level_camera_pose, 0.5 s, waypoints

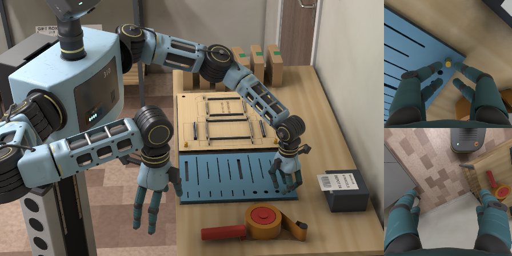R -89 887 962, 0 100 0, 44 0 90, 112, tips 19 -66 131, 19 66 131, -19 66 131, -19 -66 131. L 275 1213 1406, 0 100 0, 54 0 -84, 19, tips 19 18 130, 19 -17 130, -19 -18 130, -19 17 130. Base. Camera 2056, -1 57 82, 100 2 0
R478722491500600500544500590112t500500500i500500500m500500500r500500500 L569803601500600500554500416019t500500500i500500500m500500500r500500500 B500500500

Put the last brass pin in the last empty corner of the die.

L569806601500600500554500416019t500500501i500500501m500500501r500500501
